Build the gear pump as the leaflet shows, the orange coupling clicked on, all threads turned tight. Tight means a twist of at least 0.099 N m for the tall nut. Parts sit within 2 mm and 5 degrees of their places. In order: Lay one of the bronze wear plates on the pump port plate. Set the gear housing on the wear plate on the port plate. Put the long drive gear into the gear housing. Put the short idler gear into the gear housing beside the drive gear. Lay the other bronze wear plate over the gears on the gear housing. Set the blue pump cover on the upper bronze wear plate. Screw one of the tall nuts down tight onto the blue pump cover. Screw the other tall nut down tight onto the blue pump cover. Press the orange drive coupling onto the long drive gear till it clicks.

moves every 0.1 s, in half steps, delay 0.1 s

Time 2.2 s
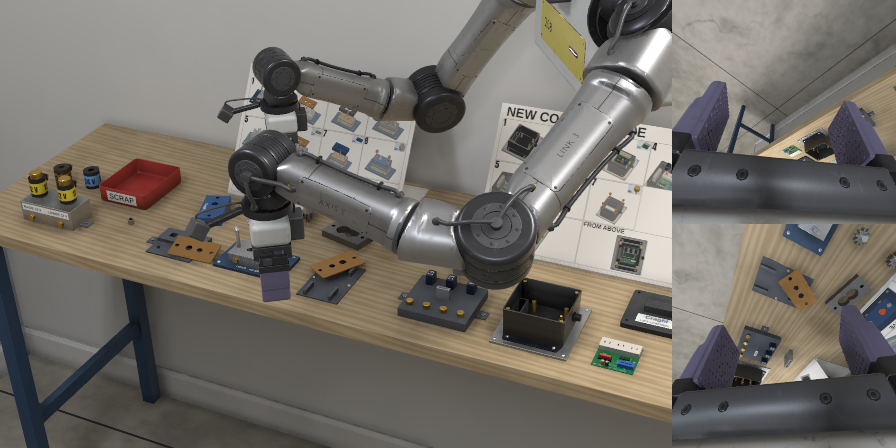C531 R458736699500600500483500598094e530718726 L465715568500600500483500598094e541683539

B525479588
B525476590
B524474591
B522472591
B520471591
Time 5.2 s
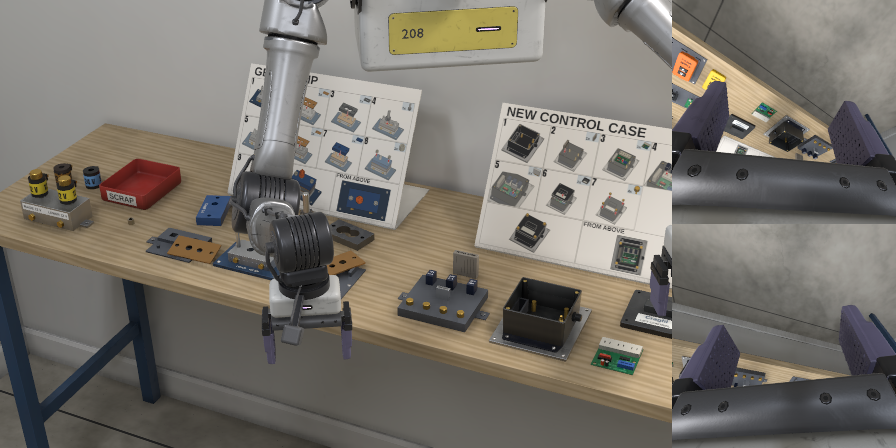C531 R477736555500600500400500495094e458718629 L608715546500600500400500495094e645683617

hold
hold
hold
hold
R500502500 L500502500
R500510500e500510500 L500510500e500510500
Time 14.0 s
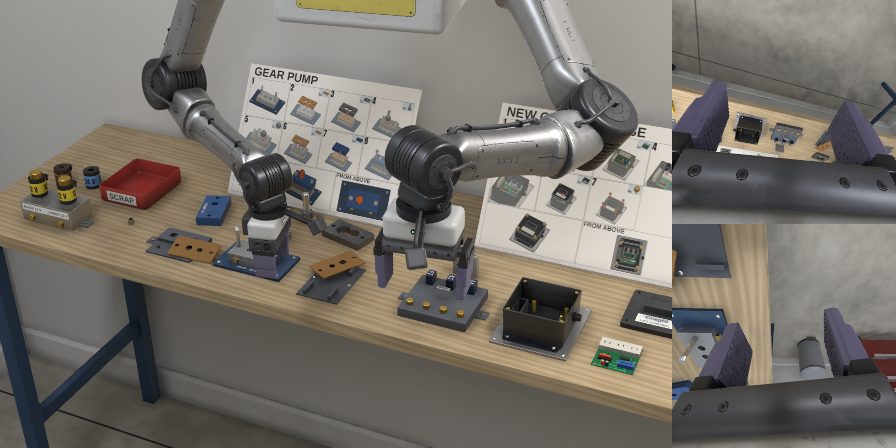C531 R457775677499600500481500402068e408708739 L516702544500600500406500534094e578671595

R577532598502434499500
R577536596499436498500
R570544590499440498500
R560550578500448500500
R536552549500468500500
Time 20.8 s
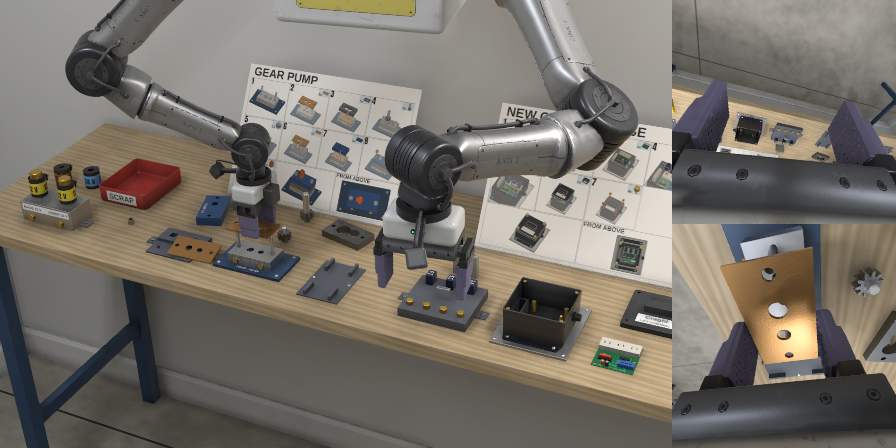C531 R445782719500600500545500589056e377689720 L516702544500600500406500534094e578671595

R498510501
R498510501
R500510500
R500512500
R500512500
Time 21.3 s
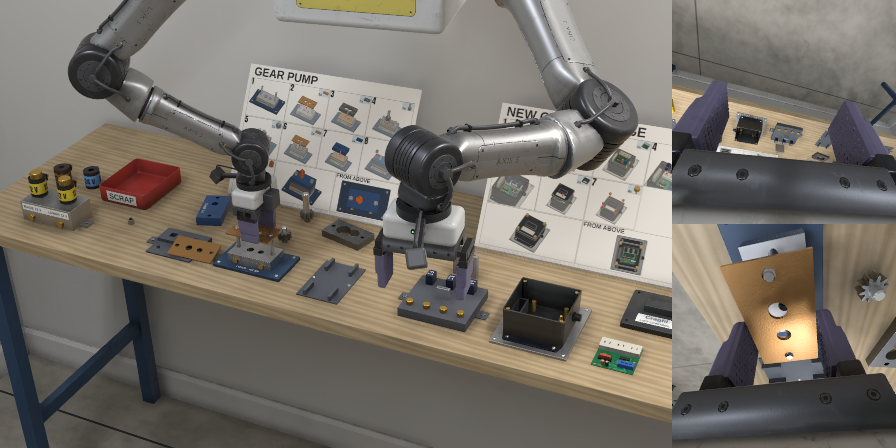C531 R444785719500600500545500589056e378690719 L516702544500600500406500534094e578671595

R500510500
R500510500
R500510500
R500510500
R500510500
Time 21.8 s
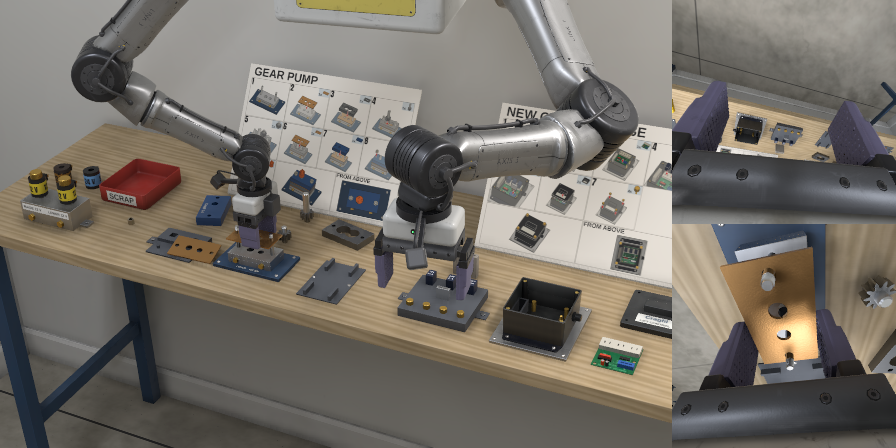C531 R444788719500600500545500589056e379692719 L516702544500600500406500534094e578671595

R500510500
R500510500
R500510500
R500510500
R500510500
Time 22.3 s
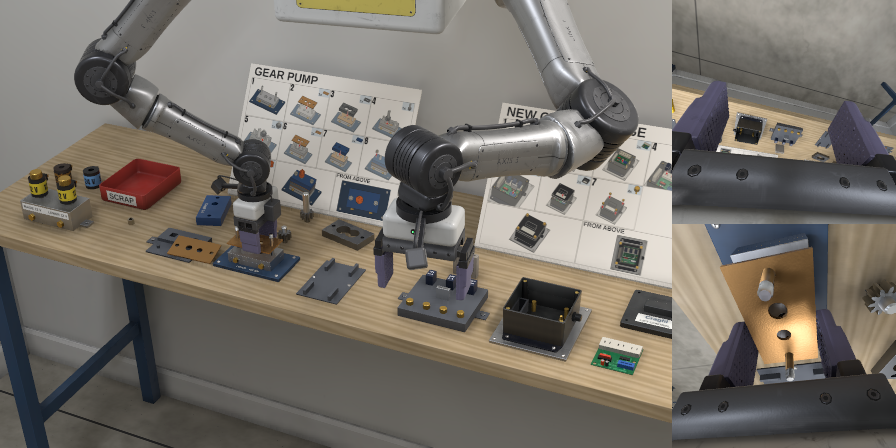C531 R444790719500600500545500589056e381693718 L516702544500600500406500534094e578671595

R500510500
R500510500
R500512500
R500512500
R500510500
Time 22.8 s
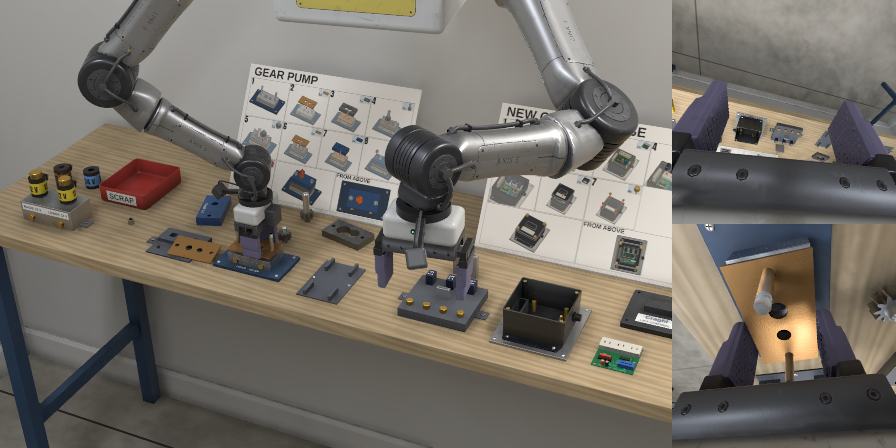C531 R444794719500600500545500589056e382694718 L516702544500600500406500534094e578671595

R500510500
R500510500
hold
hold
R502500499
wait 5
R500500500499500498510
hold
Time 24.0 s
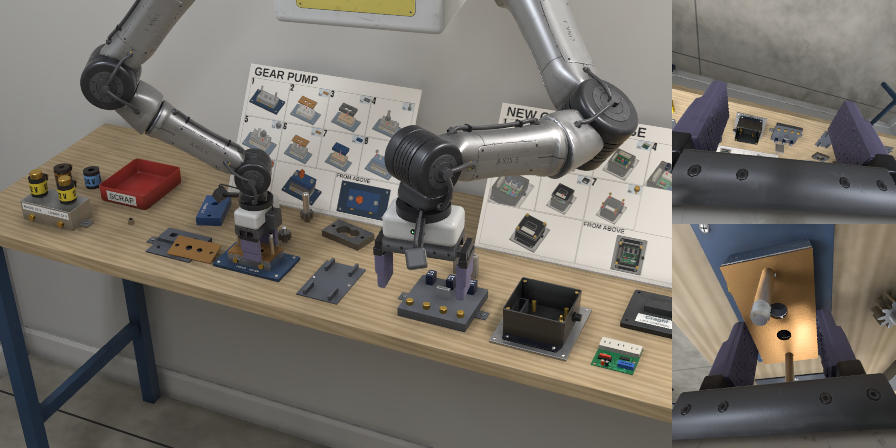C531 R445795719500600500545500589056e383695718 L516702544500600500406500534094e578671595

R500500500500500500500
hold
hold
hold
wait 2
R502480499500500500504
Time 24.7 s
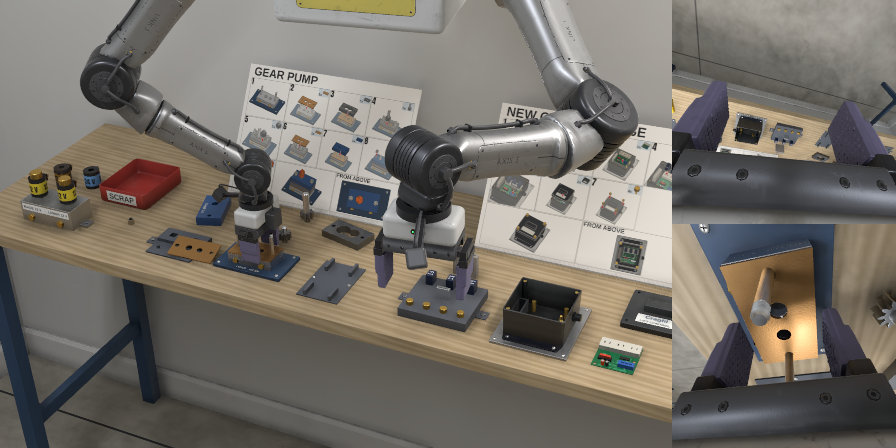C531 R445795719500600500545500589066e383695718 L516702544500600500406500534094e578671595

R505458502
R523434511500504500500
R548422521500508500500
R580430535500512500500
R601448545500516500500
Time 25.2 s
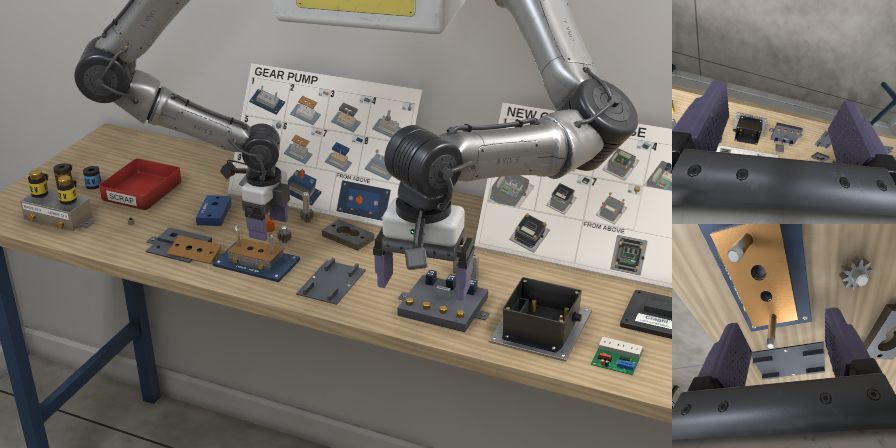C531 R451781722500600500548500588070e381693720 L516702544500600500406500534094e578671595

R618472551500520500500
R621494553500520500500
R617522549500518500500
R610544548500518500500
R586568537500514500500
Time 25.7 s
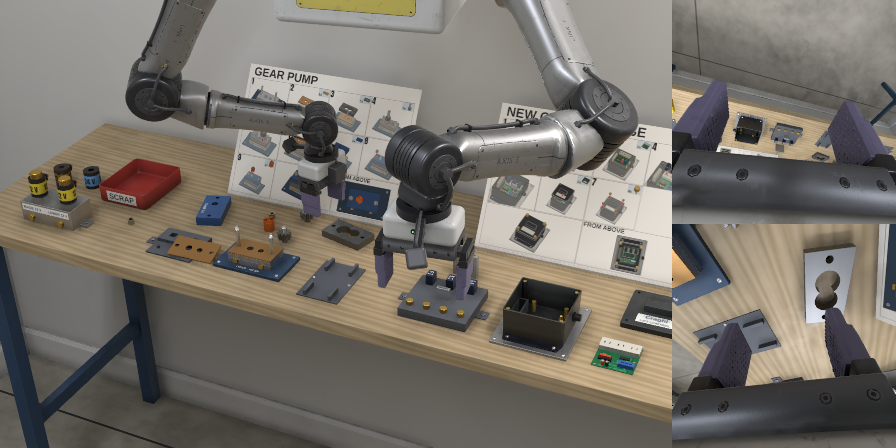C531 R481779735500600500562500579070e400706728 L516702544500600500406500534094e578671595

R561582527500510500500
R528576513
R512556504
R500530500
hold
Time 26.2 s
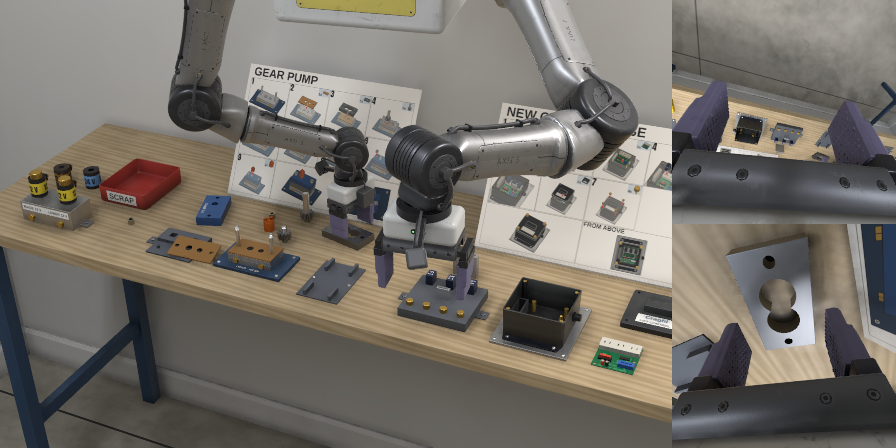C531 R492796740500600500566500575070e419714731 L516702544500600500406500534094e579670595

hold
hold
R497502499
R498506501
R497508503500498500500
R499510503
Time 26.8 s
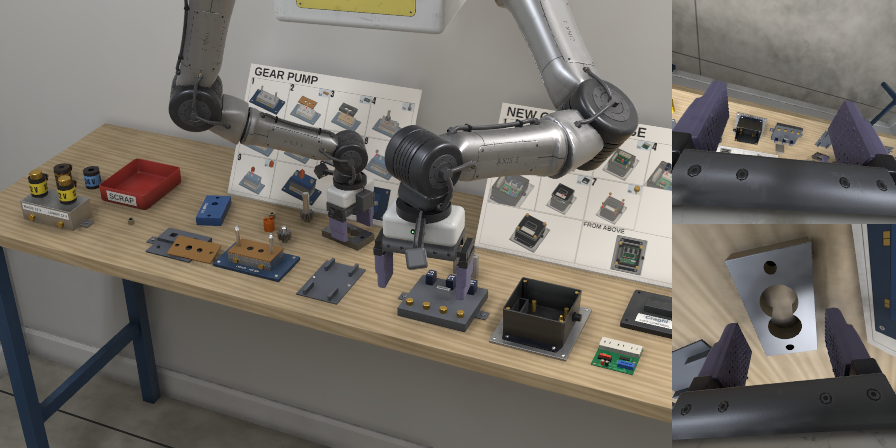C531 R491797740500600500566500575070e419714731 L516702544500600500406500534094e578671595

R500510500
R500510500
R500510500
R500510500
R500510500
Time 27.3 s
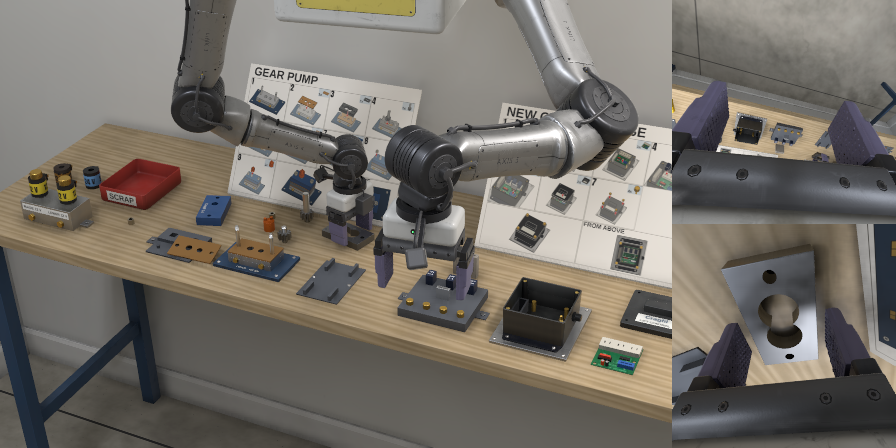C531 R491800740500600500566500575070e420714731 L516702544500600500406500534094e579671595

R500510500
R500510500
R500506500
hold
R498500501500500500460
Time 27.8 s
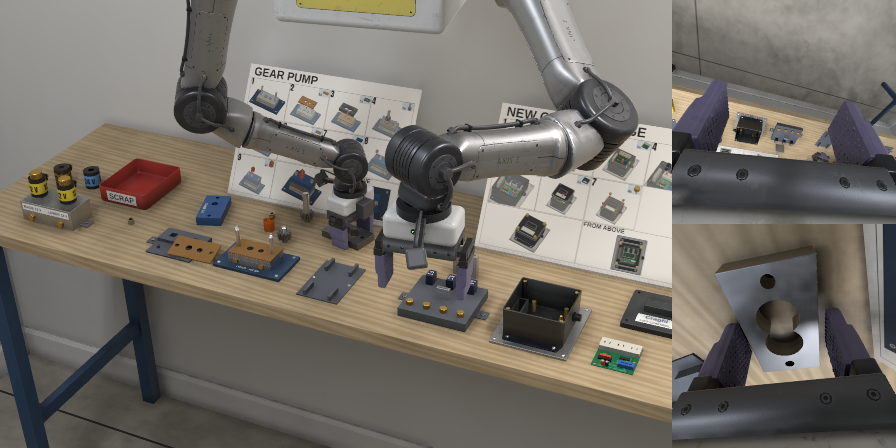C531 R491802740500600500566500575070e421715730 L516702544500600500406500534094e578671595

R500500500500500500460
R500500500500500500460
hold
R500500500500500500460
R500500500500500500490
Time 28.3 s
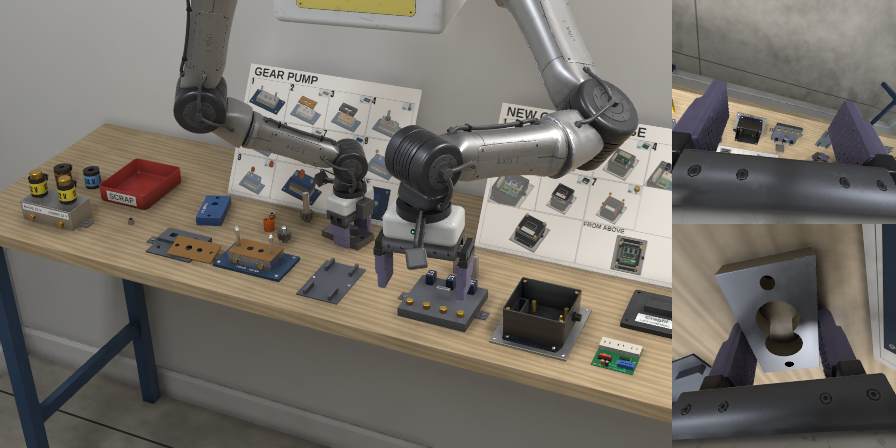C531 R491802740500600500566500575056e421715730 L516702544500600500406500534094e578671595

R500500500500500500490
R500500500500500500490
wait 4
R500484500
R495464498
R478446491500496500500
R455434480500492500500
R432432469500488500500
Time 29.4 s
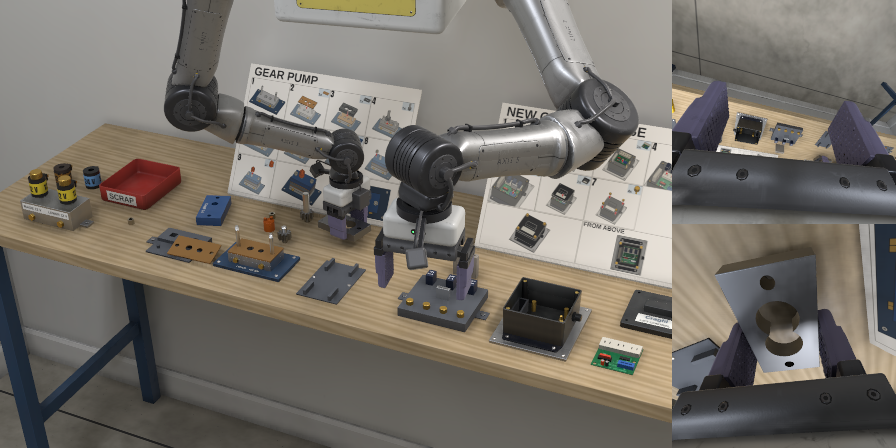C531 R488795739500600500564500576056e417713730 L516702544500600500406500534094e579671595

R414436461500486500500
R402444456501486502500
R399448455501486502500
R397454454500484500500
R397462454500484500500
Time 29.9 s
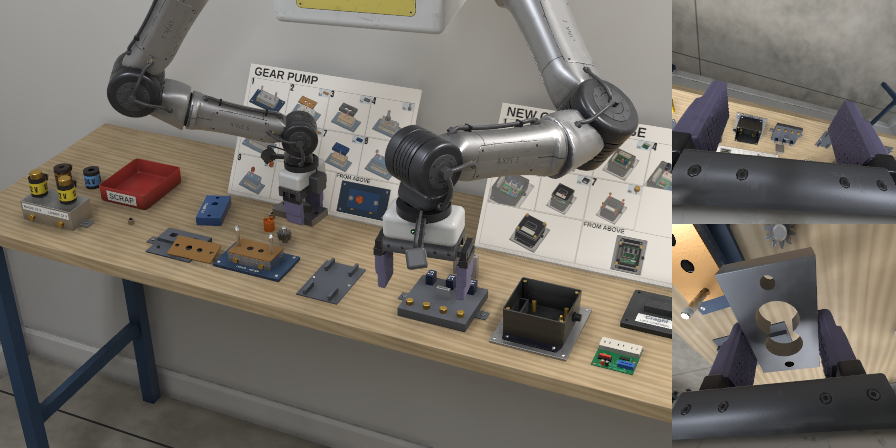C531 R465779728500600500555500584056e393702724 L516702544500600500406500534094e579671595

R404472456500486500500
R420484465500486500500
R447504476
R472518487500496500500
R492516494
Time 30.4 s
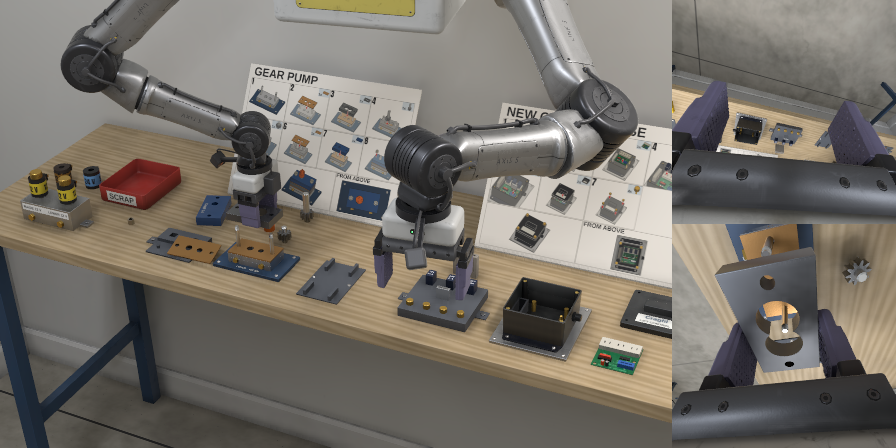C531 R445776719501600500545500589056e375687720 L516702544500600500406500534094e579671595

hold
R498498501
hold
hold
R499500503499500503500
R499504503
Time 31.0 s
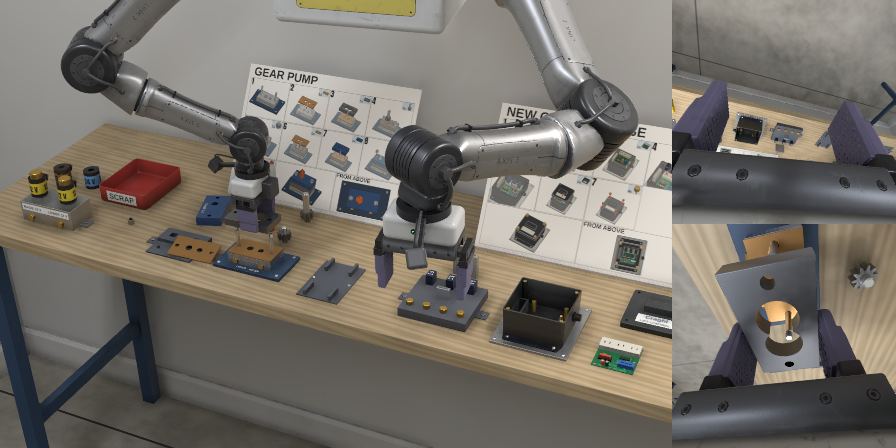C531 R444778719501600500545500589056e375687719 L516702544500600500406500534094e578671595

R501506502
R500508500
R500508500
R500508500
R500508500
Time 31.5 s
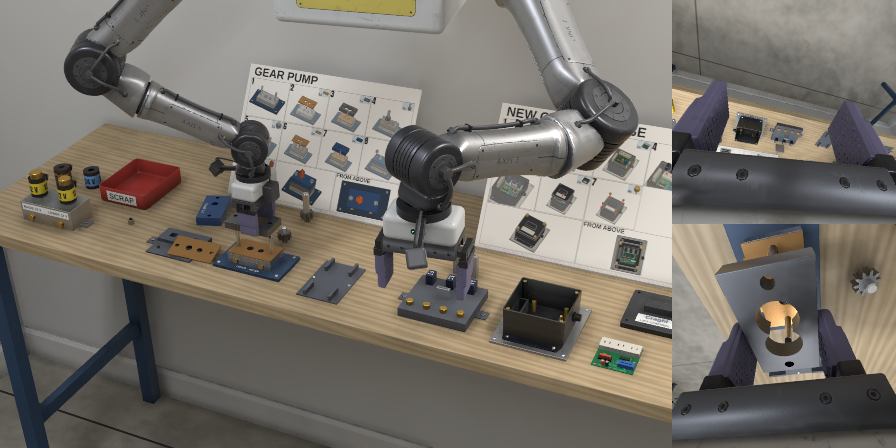C531 R444780719500600499545501589056e376688719 L516702544500600500406500534094e578671595

R500508500
R500508500
R499510498
R497510499
R500508500
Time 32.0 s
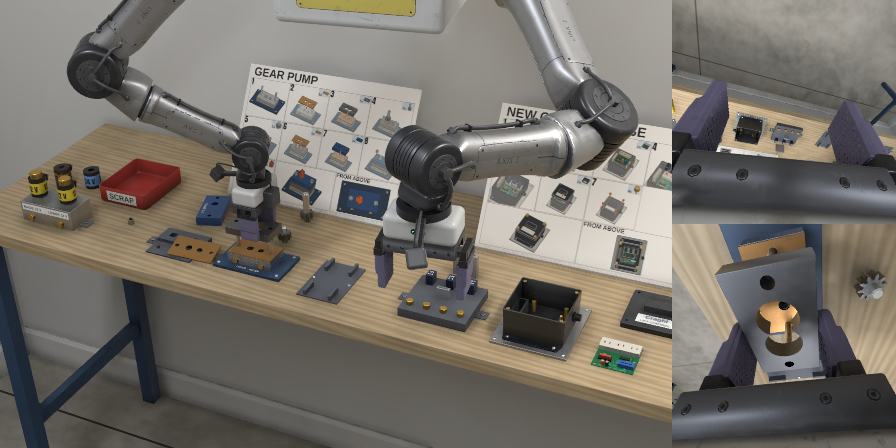C531 R444784719500600499545501589056e378690719 L516702544500600500406500534094e578671595

R500508500
R500508500
R500508500
R500508500
R500508500
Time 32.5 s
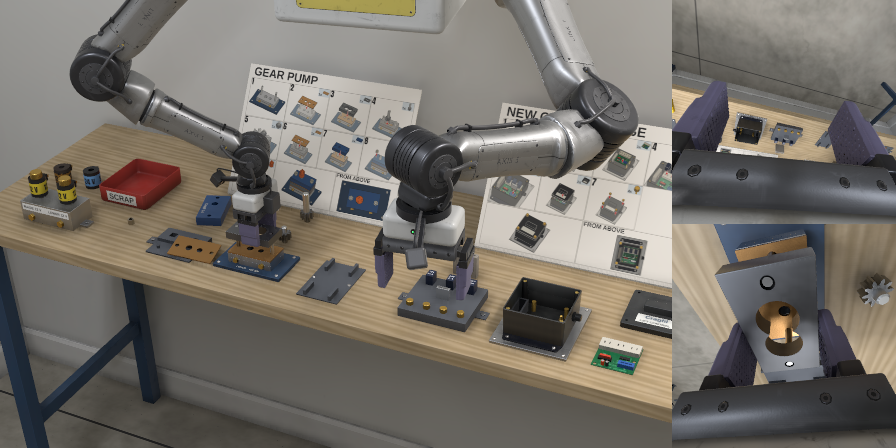C531 R444786719500600499545501589056e379691718 L516702544500600500406500534094e578671595

R500508500
R500508500
R500510500
R500510500
R500508500
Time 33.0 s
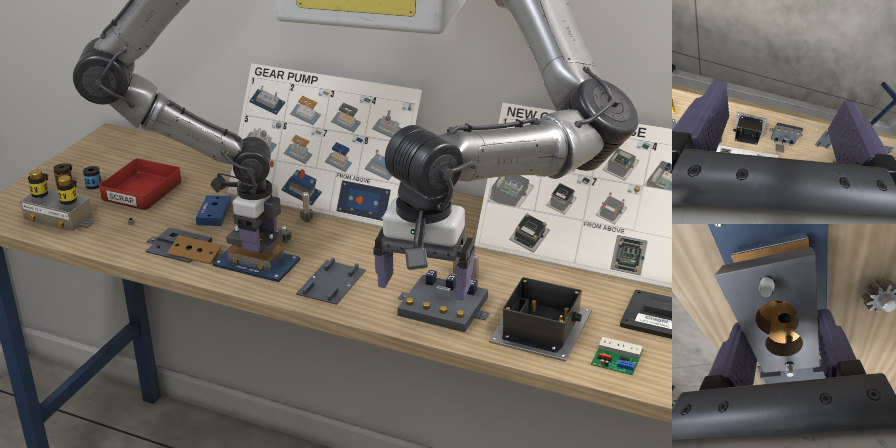C531 R444789719500600499545501589056e380692718 L516702544500600500406500534094e578671595

R500508500
R500508500
R500508500
R500508500
R500510500
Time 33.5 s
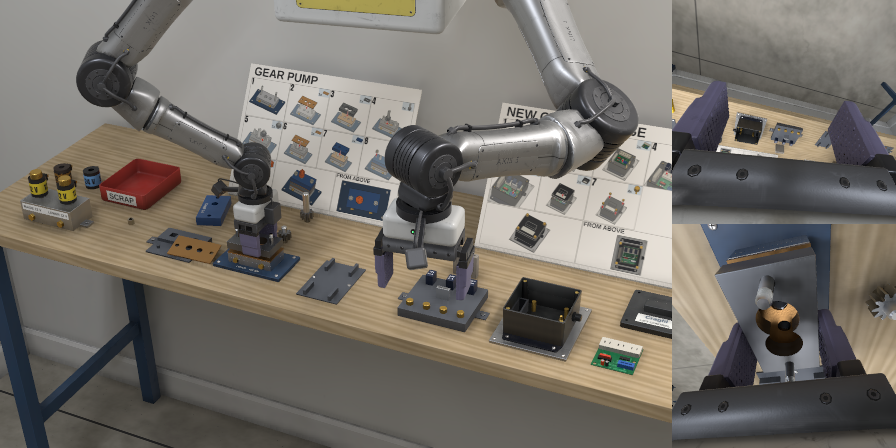C531 R444792719500600499545501589056e381694718 L516702544500600500406500534094e578671595

R500508500
R500504500
hold
hold
R500498500
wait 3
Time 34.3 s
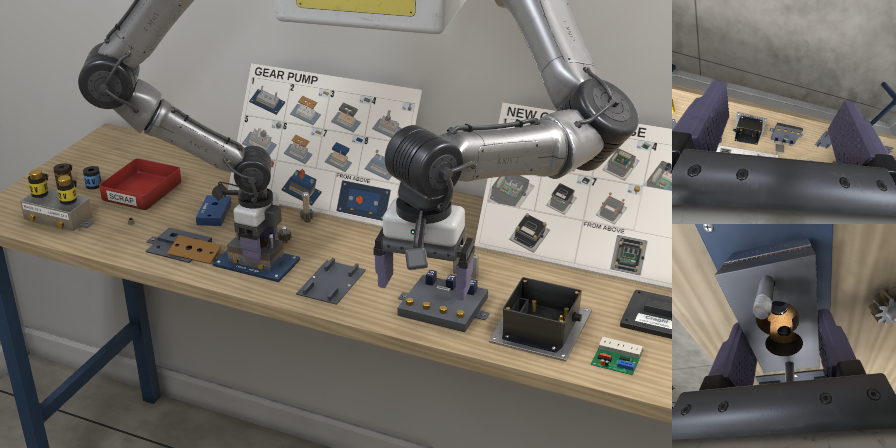C531 R444794719500600499545500589056e382694717 L516702544500600500406500534094e578671595

R500500500500500500510
hold
hold
hold
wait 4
R500478500500500500462
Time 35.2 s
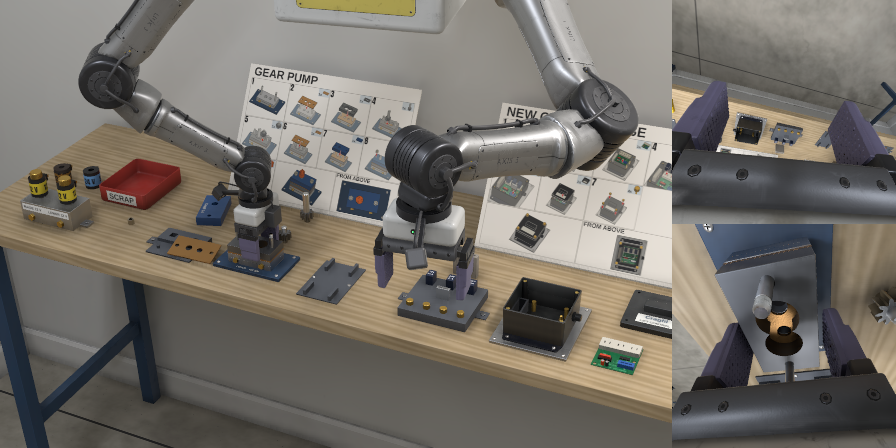C531 R444794719500600499545500589066e382694717 L516702544500600500406500534094e578671595

R501454504
R509426518
R521414541500502500500
R540428577500504500500
R557456605500506500500
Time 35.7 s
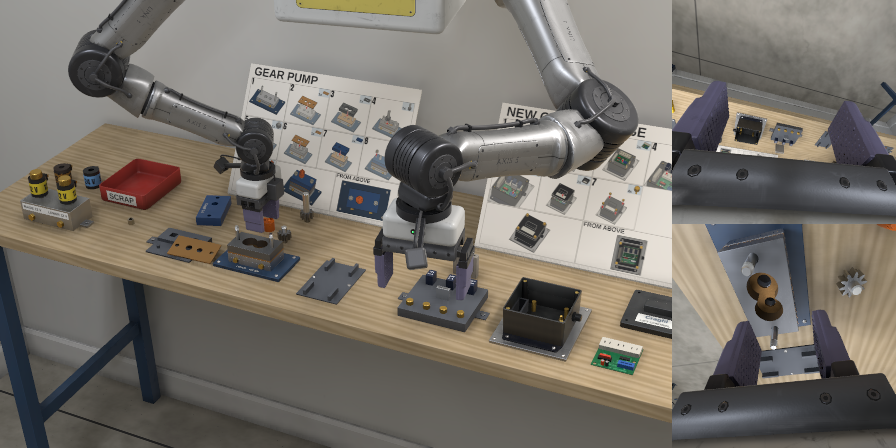C531 R447778725500600499546500589045e378690721 L516702544500600500406500534094e579671595

R567480623500506500500
R567496623500506500500
R565514617501506502500
R558528604501506502500
R537540569500504500500
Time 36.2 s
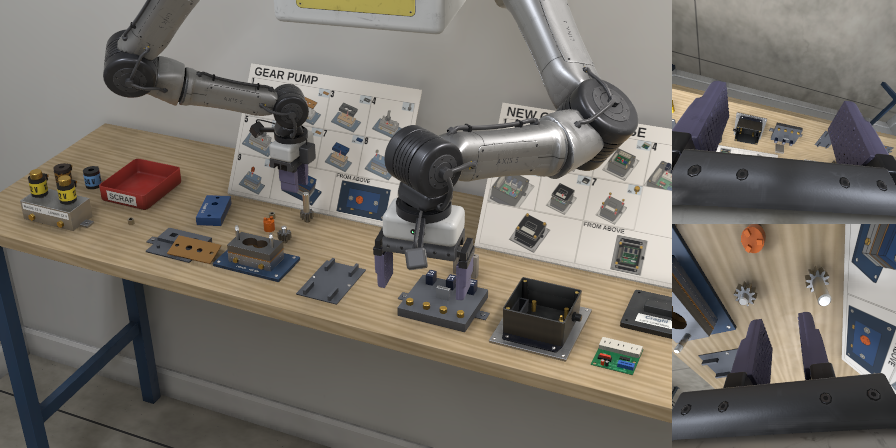C531 R464777755499600500550501586028e389697736 L516702544500600500406500534094e578671595

R515544531
R502530506
R503512501502500499500
hold
R499500498
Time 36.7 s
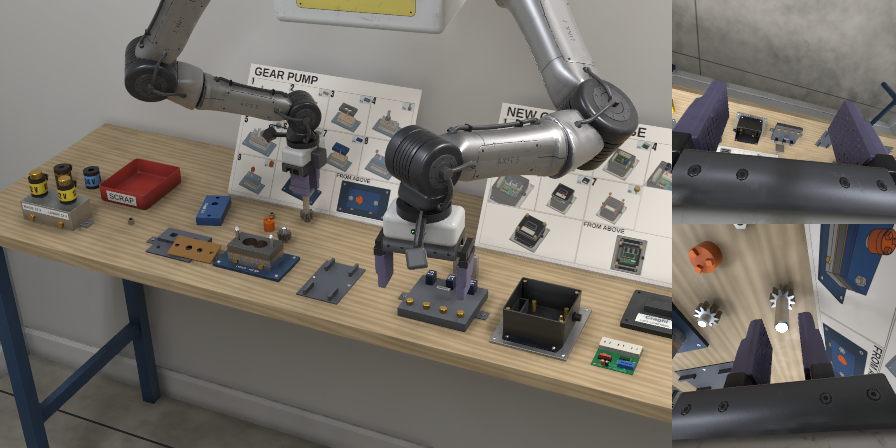C531 R467784761500600500551500586028e397701740 L516702544500600500406500534094e579670595

hold
hold
R497504499500498500500
R497510499500496500500
R497522499
R500530500
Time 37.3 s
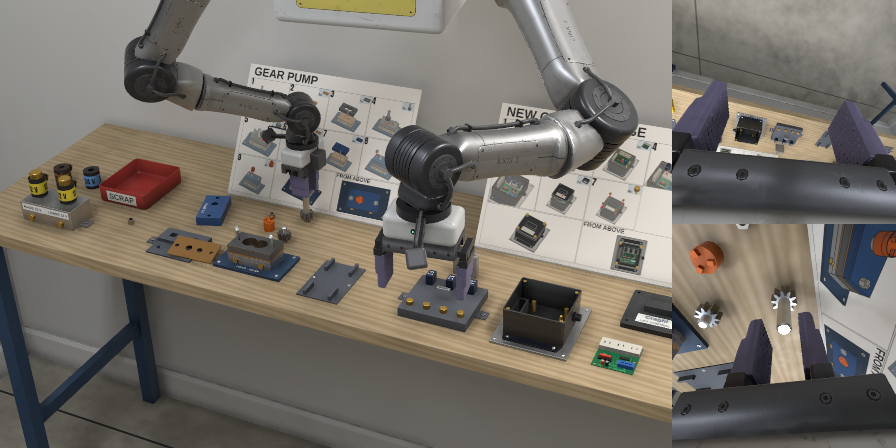C531 R467785761500600500550500586028e397702740 L516702544500600500406500534094e578671595

R500534500
R500532500
R498528501
R500524500
R500514500
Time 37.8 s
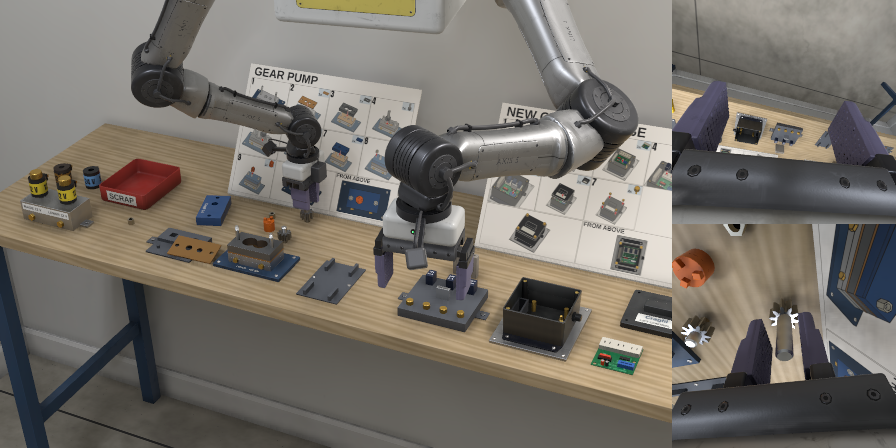C531 R467793761500600500550500587028e401704739 L516702544500600500406500534094e578671595

hold
hold
R500500500500500500472
hold
hold
hold
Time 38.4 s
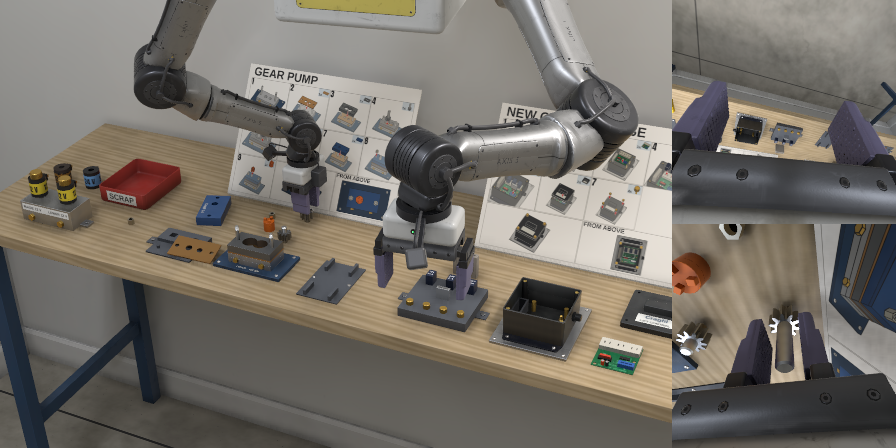C531 R467794761500600500550500587024e402704739 L516702544500600500406500534094e578671595

hold
hold
hold
hold
R499478498
R496456495
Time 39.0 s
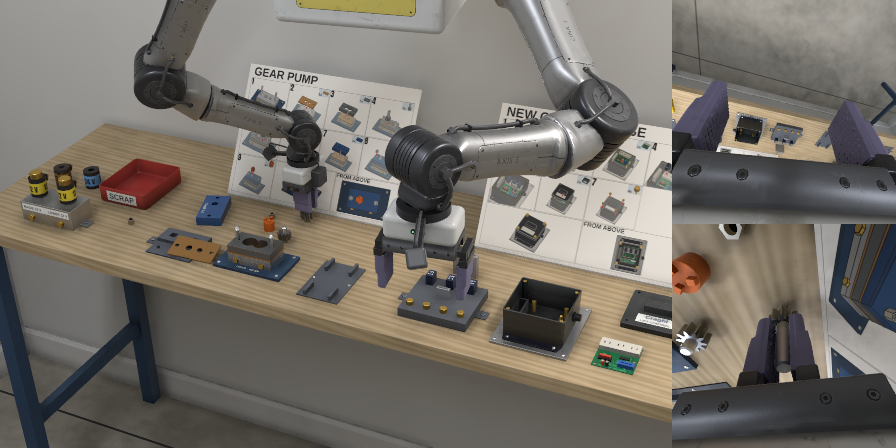C531 R467794761500600500550500587013e402704739 L516702544500600500406500534094e578671595

R481438477500498500500
R464432451
R444438420500496500500
R430454404500494500500
R423474391500494500500
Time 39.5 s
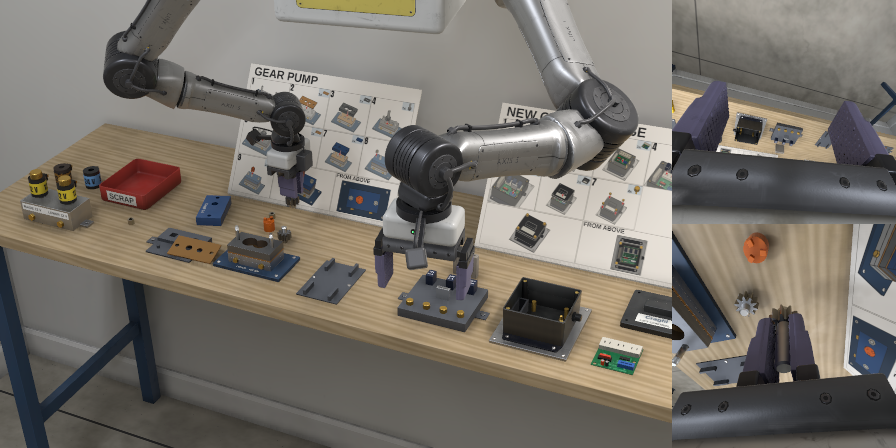C531 R458779749500600500548500588013e389697735 L516702544500600500406500534094e579671595

R421488390500494500500
R430504398
R439516411498496501500
R460530442
R479536471500498500500
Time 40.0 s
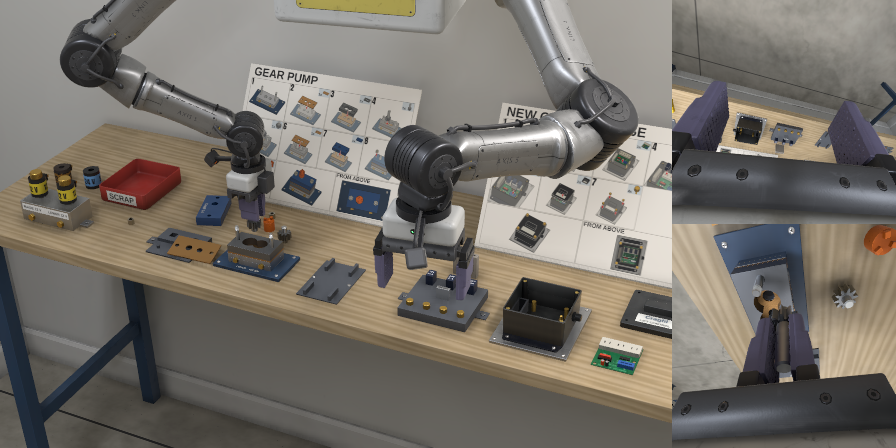C531 R440779724500600500544500590013e374686723 L516702544500600500406500534094e579671595

R495526491
hold
hold
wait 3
R499502503
R499504503
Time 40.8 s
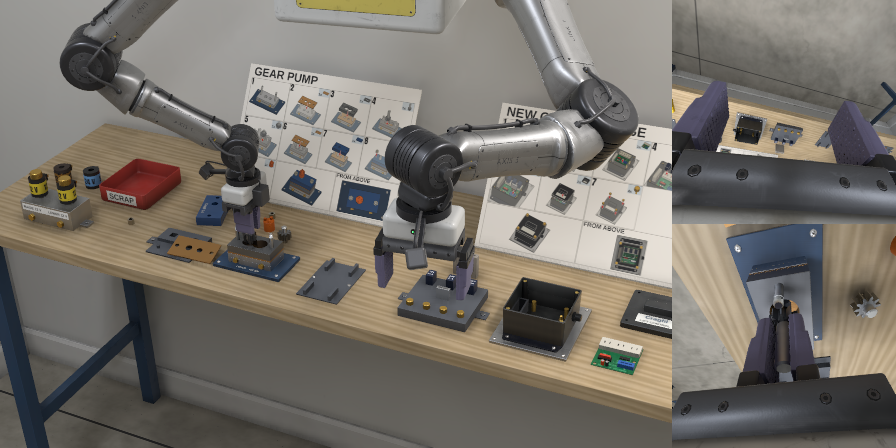C531 R439783722500600500544500590013e375686720 L516702544500600500406500534094e578671595

R501508502
R500510500
R500510500
R500508500
R500510500
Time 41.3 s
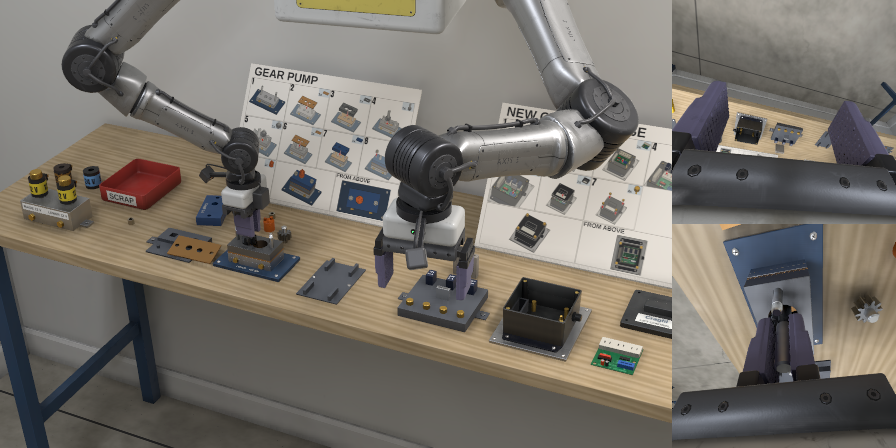C531 R439785722500600500544500590013e376687720 L516702544500600500406500534094e578671595

R500510500
R500510500
R500510500
R500510500
R500508500
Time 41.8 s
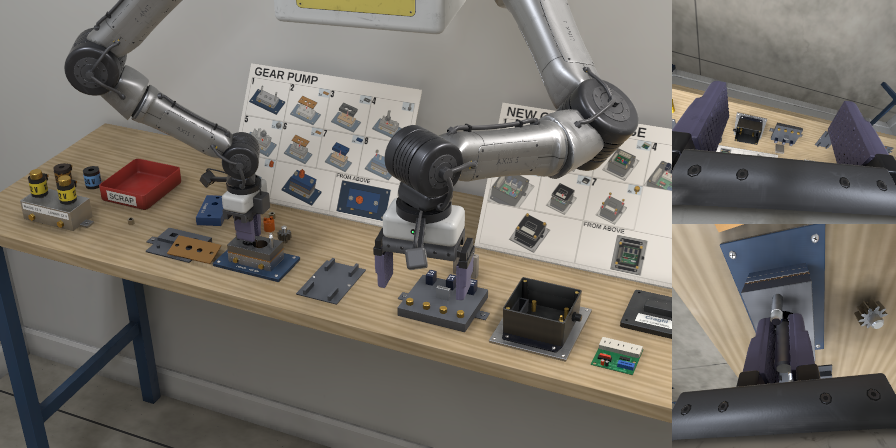C531 R439788722500600500544500590013e377689720 L516702544500600500406500534094e578671595

hold
R500502500
R500500500
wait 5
R500500500500502500510
R500500500500502500509
hold
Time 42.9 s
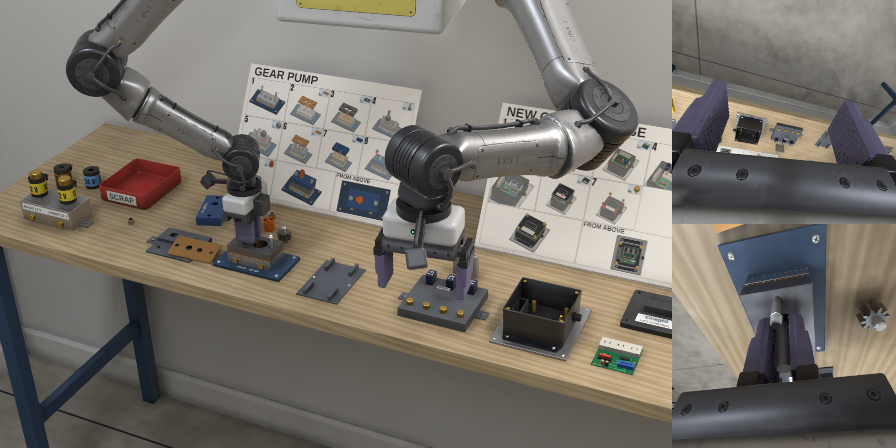C531 R439789722500600500544500590013e377689720 L516702544500600500406500534094e578671595

hold
hold
hold
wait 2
R500482500
R500462500499500498504
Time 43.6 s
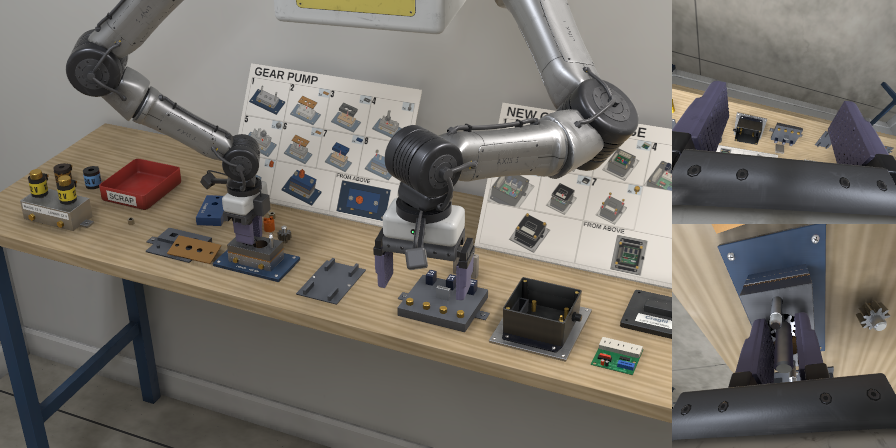C531 R439789722500600500545500590022e377689720 L516702544500600500406500534094e578671595

R498436501
R504420505500498500500
R530432532501492502500
R558462562500486500500
R576504577500484500500
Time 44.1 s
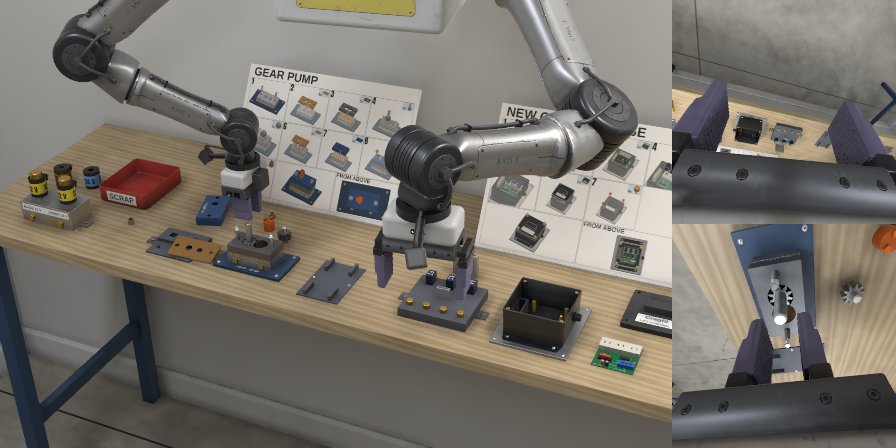C531 R441774724500600500543500590026e372683723 L516702544500600500406500534094e579671595

R570540573500484500500
R552570551500488500500
R530582532
R511572513500498500500
R504550505
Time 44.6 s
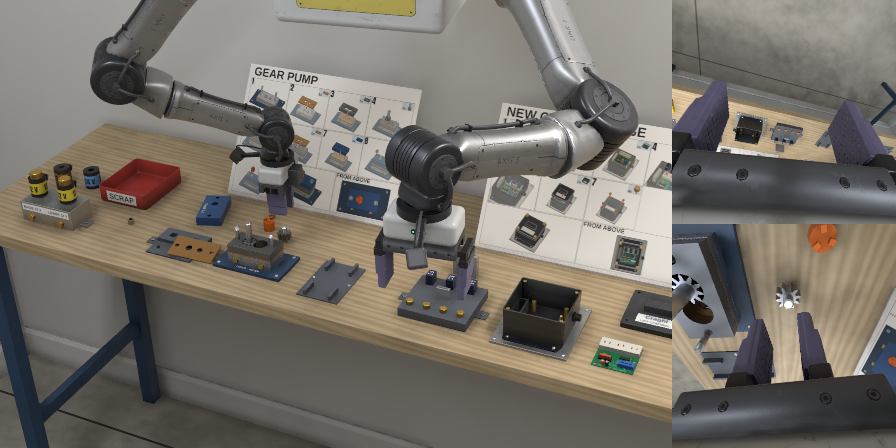C531 R456784739500600500532500595026e386697726 L516702544500600500406500534094e579671595

R500524500
hold
R500500500
hold
R500502500
R500506500
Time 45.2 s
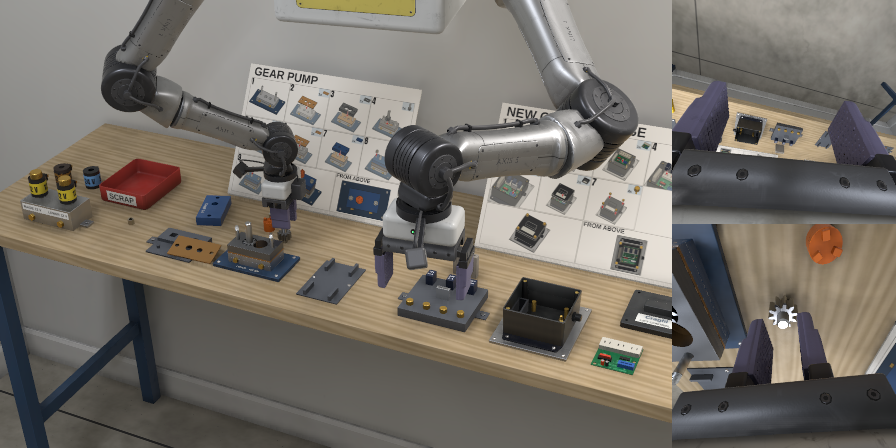C531 R456791740500600500532500595026e390700725 L516702544500600500406500534094e578671595

R500510500500498500500
R502512499
R502512499
R500512500
R498512501
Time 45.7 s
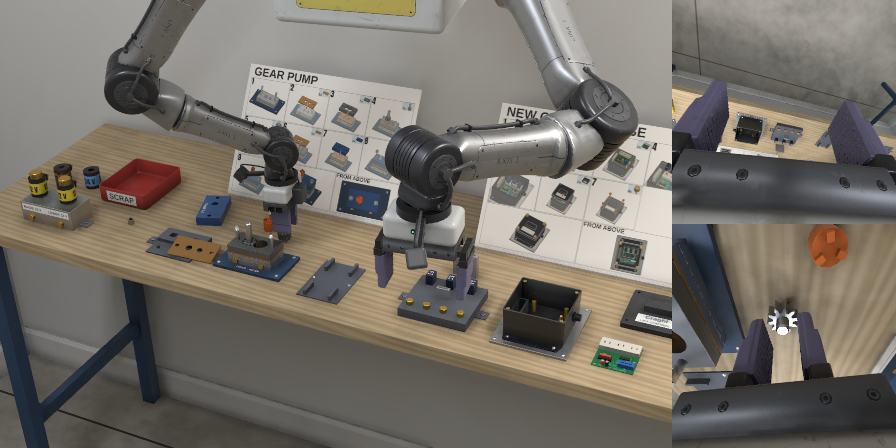C531 R456794740500600500531500595026e391701725 L516702544500600500406500534094e578671595

R500510500
R500510500
hold
hold
hold
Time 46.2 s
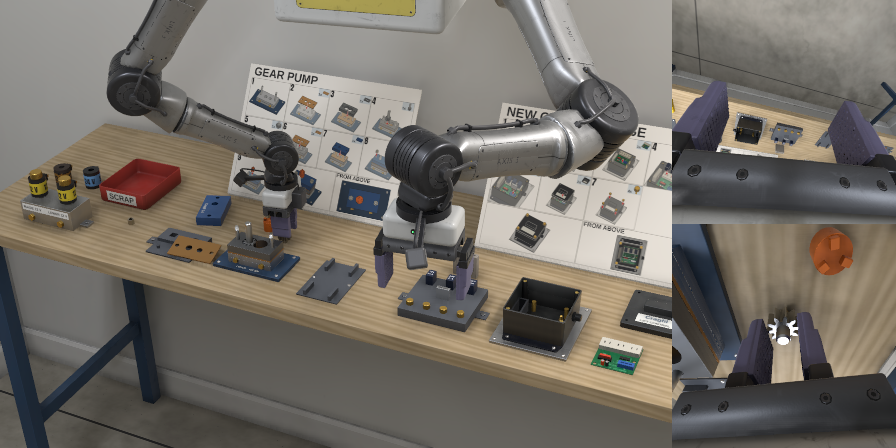C531 R456796740500600500531500595026e392701725 L516702544500600500406500534094e578671595

R500500500500500500474
hold
hold
hold
hold
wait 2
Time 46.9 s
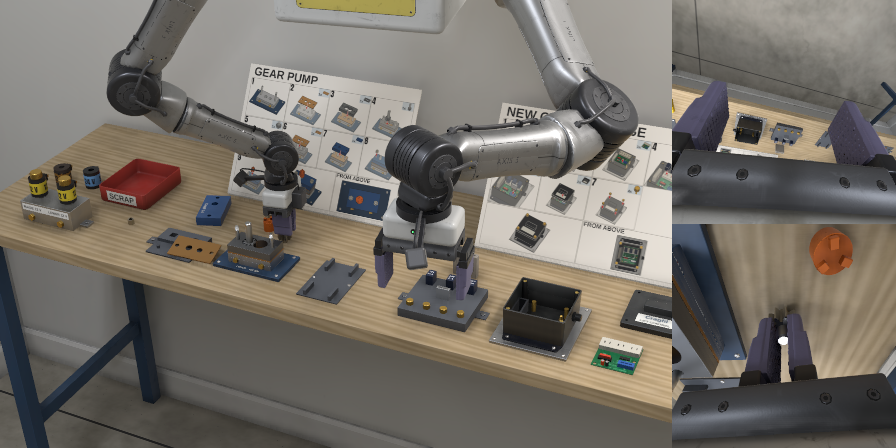C531 R456796740500600500531500595011e392701725 L516702544500600500406500534094e578671595

hold
R501484497
R499462498
R494440489500502500500
R486424478500504500500
R474418452500508500500
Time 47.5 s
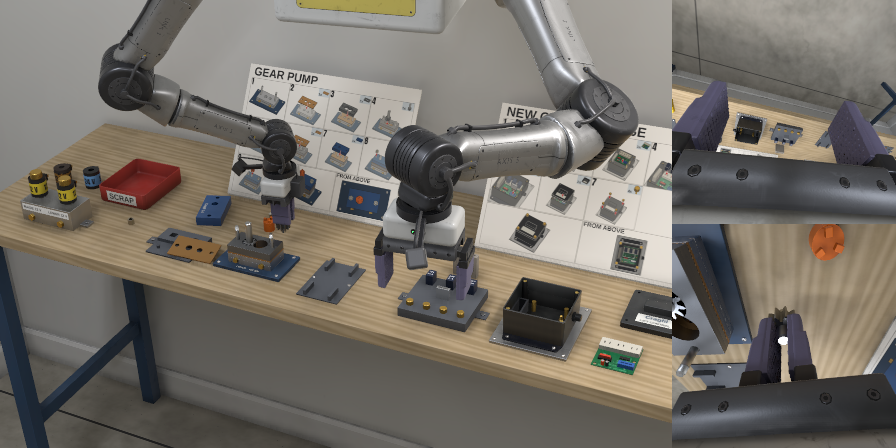C531 R456787739500600500532500595011e388699725 L516702544500600500406500534094e579671595

R463420431500512500500
R454438412500514500500
R453464410500516500500
R468516441
R488560477
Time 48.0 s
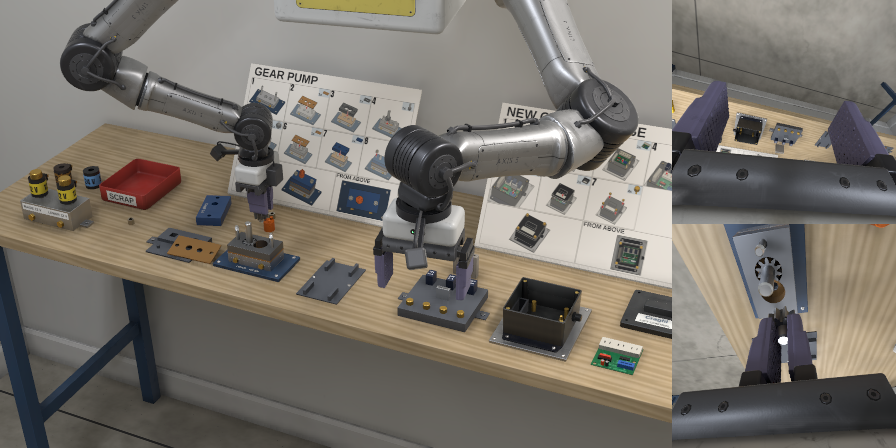C531 R445772720500600500542500591011e375686720 L516702544500600500406500534094e579671595

R502570499
R503552501
R498526501
R500510500
hold
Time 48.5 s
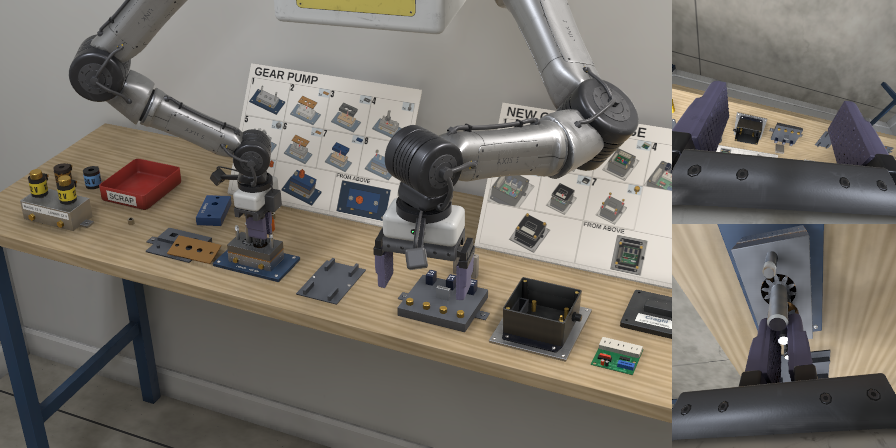C531 R445785719500600500542500591011e379691718 L516702544500600500406500534094e578671595

hold
hold
R500502500
R500504500
R501508502
R500508500
